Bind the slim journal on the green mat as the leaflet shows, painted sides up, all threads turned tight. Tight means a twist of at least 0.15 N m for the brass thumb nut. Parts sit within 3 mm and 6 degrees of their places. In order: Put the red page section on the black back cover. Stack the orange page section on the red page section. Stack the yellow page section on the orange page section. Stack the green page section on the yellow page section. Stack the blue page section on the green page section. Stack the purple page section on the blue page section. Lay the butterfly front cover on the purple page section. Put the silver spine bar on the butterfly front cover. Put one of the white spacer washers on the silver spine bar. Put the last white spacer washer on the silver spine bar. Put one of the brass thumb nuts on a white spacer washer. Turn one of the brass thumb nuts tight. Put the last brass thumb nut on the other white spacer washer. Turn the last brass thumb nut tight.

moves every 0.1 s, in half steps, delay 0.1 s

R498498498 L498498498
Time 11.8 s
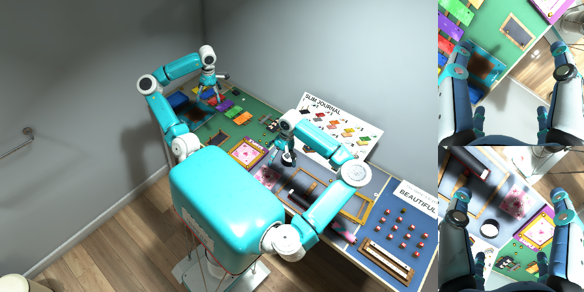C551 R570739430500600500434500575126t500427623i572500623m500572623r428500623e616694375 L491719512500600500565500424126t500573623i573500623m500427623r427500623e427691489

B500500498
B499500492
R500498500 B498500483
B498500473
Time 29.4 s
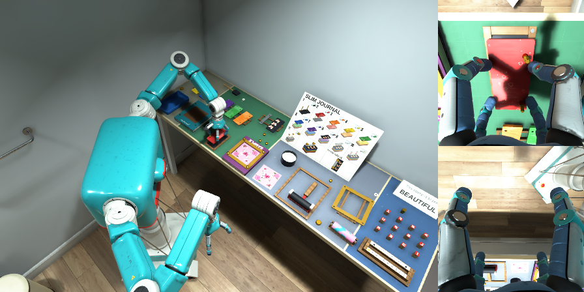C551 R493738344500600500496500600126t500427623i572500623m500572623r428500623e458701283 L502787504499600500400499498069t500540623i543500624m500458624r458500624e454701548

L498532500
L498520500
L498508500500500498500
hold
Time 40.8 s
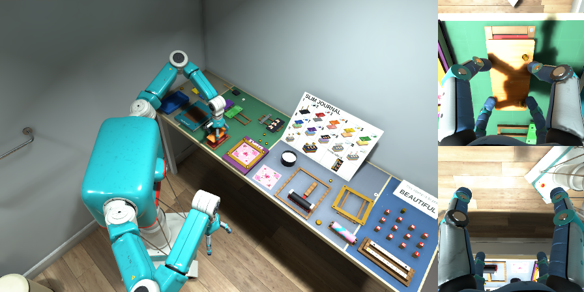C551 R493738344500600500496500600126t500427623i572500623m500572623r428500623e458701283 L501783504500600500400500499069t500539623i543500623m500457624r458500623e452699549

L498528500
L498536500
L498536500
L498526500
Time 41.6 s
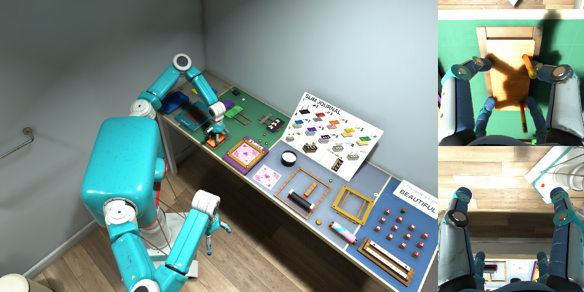C551 R493738344500600500496500600126t500427623i572500623m500572623r428500623e458701283 L501792504500600500400500498069t500539623i543500623m500457624r458500623e455703548

L498500500
Lt500474491i461500486r538500485
Lt500483495i471500492m500529492r528500492
L498498500t500500499i492500499m500508499r507500499
L498496500t500513500i508500500m500492500r491500500
Lt500515500i511500500m500489500r488500500
L498496500t500514500i513500499m500487499r486500499
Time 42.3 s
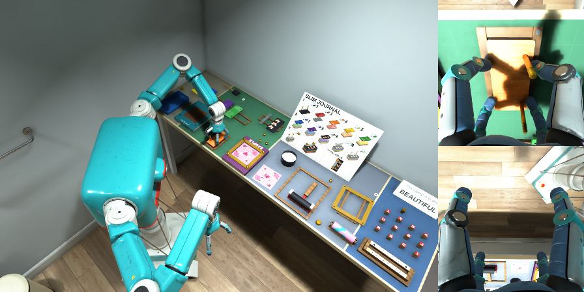C551 R493738344500600500496500600126t500427623i572500623m500572623r428500623e458701283 L501792504500600500400500498083t500549623i548500623m500452624r453500623e455703548

L500490500t500505500i506500500m500493499r493500500
L500468500m500498500r498500500
L498442502t500499500i499500500
L495422509500494500500m500501500
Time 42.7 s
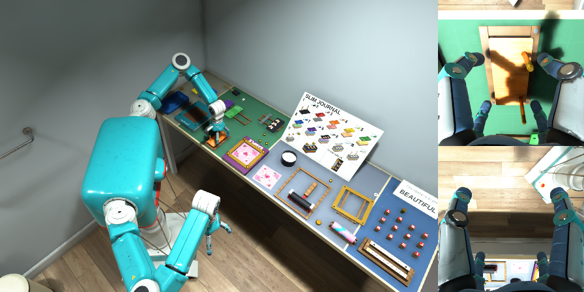C551 R493738344500600500496500600126t500427623i572500623m500572623r428500623e458701283 L501786504500600500400500498095t500554623i554500623m500446623r446500623e453701549

L492416523500484500500
L485442556500460500500e442480521
L478476586500436500500
L473494603500424500500
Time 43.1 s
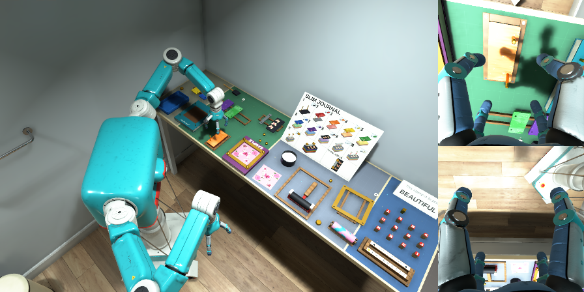C551 R493738344500600500496500600126t500427623i572500623m500572623r428500623e458701283 L499774515501600500405501470093t500553623i553500623m500447623r446500623e441697554

L472498605500424500500
L471498603500426500500
L472498605500424500500
L473500603500426500500
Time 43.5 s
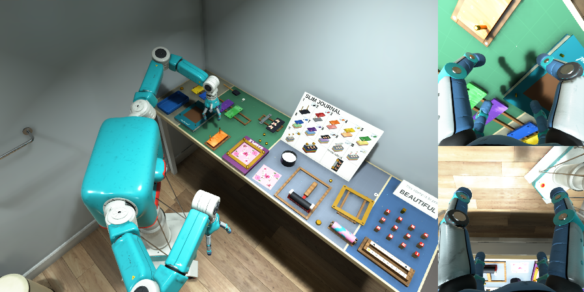C551 R493738344500600500496500600126t500427623i572500623m500572623r428500623e458701283 L493774538501600500436500423093t500553623i553500623m500447623r446500623e425700559

L473498603500426500500
L473498603502426502500
L472498605502426502500
L472498605502424500500
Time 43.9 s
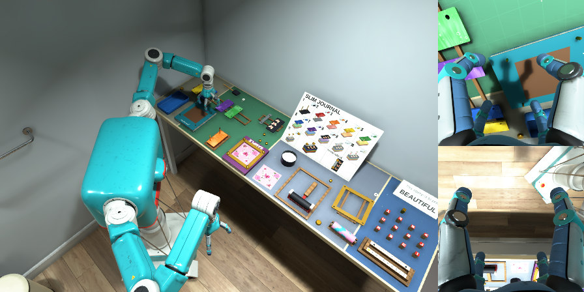C551 R493738344500600500496500600126t500427623i572500623m500572623r428500623e458701283 L487774561500600500487500401093t500553623i553500623m500447623r446500623e417702560

L473498603500426500500
L474498605500426500500
L473498603502426500500
L472496605502424500500
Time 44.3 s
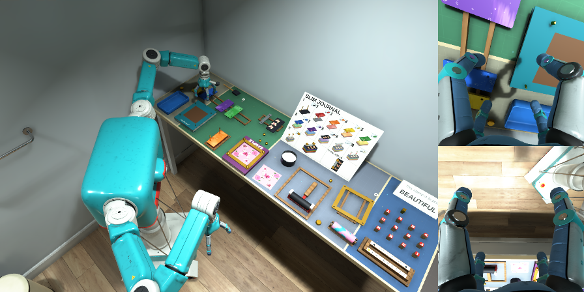C551 R493738344500600500496500600126t500427623i572500623m500572623r428500623e458701283 L482774584500600500543499410093t500553623i553500623m500447623r446500623e415703561

L472496605502424500500
L474498605502426500500e538502498
L473502603502426500500
L477510595502422500500
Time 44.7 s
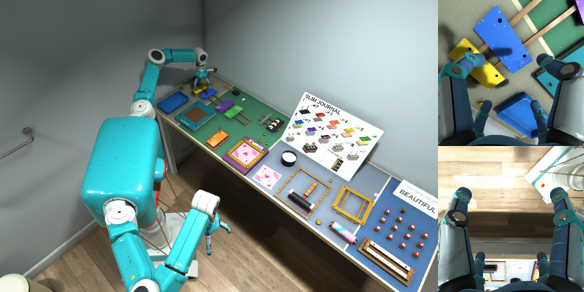C551 R493738344500600500496500600126t500427623i572500623m500572623r428500623e458701283 L476774606501600500585499447093t500553623i553500623m500447623r446500623e422704560

L477530578502422502500
L488542549502434500500
L494544523502452500500
L497524506502476500500
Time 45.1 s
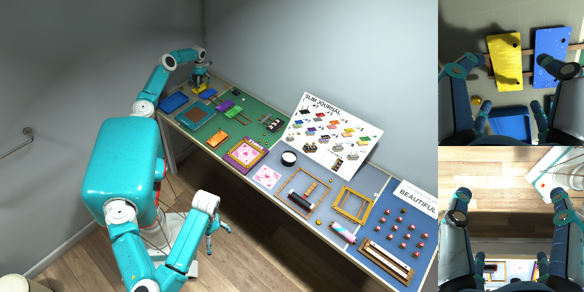C551 R493738344500600500496500600126t500427623i572500623m500572623r428500623e458701283 L474783618500600500600500493093t500553623i553500623m500447623r446500623e433711560

L498506500502492500500
hold
hold
L498512502
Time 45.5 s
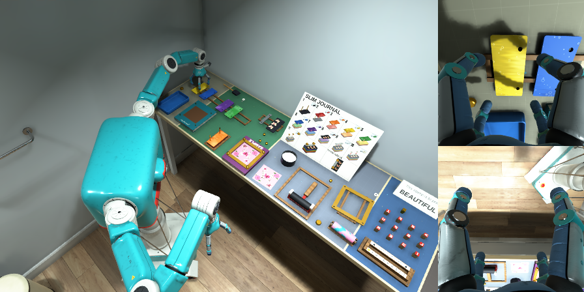C551 R493738344500600500496500600126t500427623i572500623m500572623r428500623e458701283 L474784618500600500600500496093t500553623i553500623m500447623r446500623e433712560

L496528504
L498530504
L498524502t500497500i495500500m500504500r504500500
L498520500t500489500i488500500m500512500r512500500
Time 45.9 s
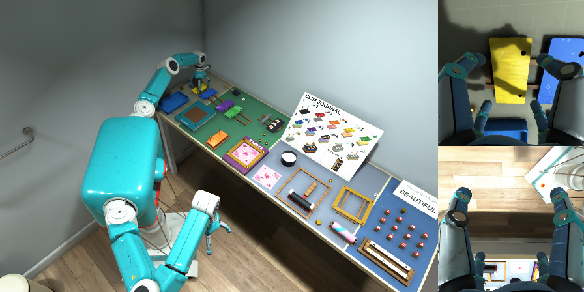C551 R493738344500600500496500600126t500427623i572500623m500572623r428500623e458701283 L473791619500600500600500496092t500553623i552500623m500447623r447500623e435715560

L500518500t500489500i487500500m500512500
L500510500t500492500i488500500m500512500r512500500
Lt500495500i495500500m500505500r505500500
Li501500500m500499500r505500500
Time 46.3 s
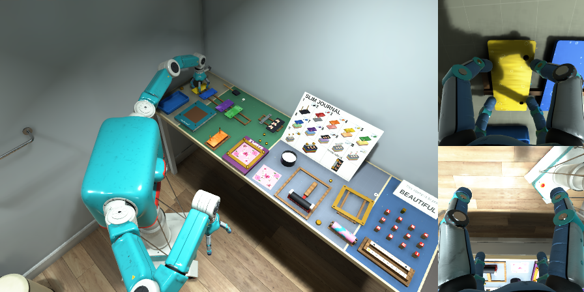C551 R493738344500600500496500600126t500427623i572500623m500572623r428500623e458701283 L473793618500600500600500496071t500542623i541500623m500458623r457500623e436717560

L498500500t500496500i501500500m500499500r500500499
Lt500491499i486500498m500514498r514500498
L498502500t500481495i471500492m500529492r528500492
Lt500473491i461500485m500540485r538500486
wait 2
L498486500498504500500
L498466500498512500500
